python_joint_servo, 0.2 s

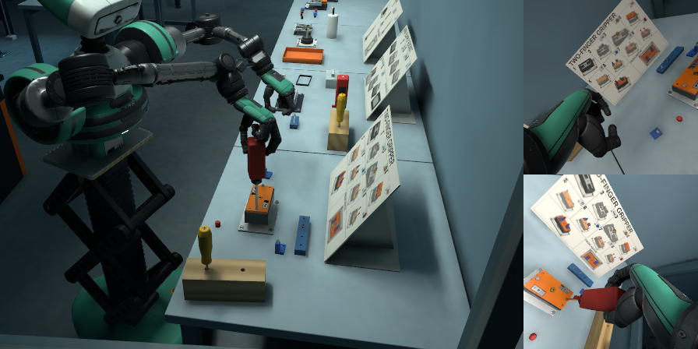R joints 126 18 -110 99 -102 72 -120, 513 3 260, 7 -29 -95, 95 30 -2, 36, tips 5 17 124, 23 66 124, 8 70 124, -10 43 56, -21 37 54. L joints 62 87 -51 130 68 -68 45, 440 298 208, 1 -1 -100, -100 1 -1, 9, tips 18 -30 106, 18 -64 108, 6 -43 74, -10 -40 66, -21 -39 60. Torso joints 297. Base. Camera 975 -943 883, -36 75 -55, 90 43 0
right.servo_j([2.192, 0.318, -1.920, 1.726, -1.774, 1.259, -2.102])
right.gripper.move(0.036)
right.move_thumb(0.005, 0.017, 0.124)
right.move_index(0.023, 0.066, 0.124)
right.move_middle(0.008, 0.070, 0.124)
right.move_ring(-0.010, 0.043, 0.056)
right.move_little(-0.021, 0.037, 0.054)
left.servo_j([1.084, 1.523, -0.893, 2.260, 1.187, -1.188, 0.788])
left.gripper.move(0.009)
left.move_thumb(0.018, -0.030, 0.106)
left.move_index(0.018, -0.064, 0.108)
left.move_middle(0.006, -0.043, 0.074)
left.move_ring(-0.010, -0.040, 0.066)
left.move_little(-0.021, -0.039, 0.060)
torso.move(0.297)
base.move(0.000, 0.000, 0.000)

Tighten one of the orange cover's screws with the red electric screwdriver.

right.servo_j([2.197, 0.311, -1.916, 1.713, -1.756, 1.281, -2.102])
right.gripper.move(0.022)
right.move_thumb(0.017, 0.036, 0.121)
right.move_index(0.023, 0.062, 0.124)
right.move_middle(0.006, 0.061, 0.123)
right.move_ring(-0.011, 0.043, 0.056)
right.move_little(-0.020, 0.038, 0.055)
left.servo_j([1.085, 1.524, -0.892, 2.262, 1.187, -1.188, 0.789])
left.move_middle(0.006, -0.043, 0.073)
left.move_little(-0.021, -0.039, 0.059)
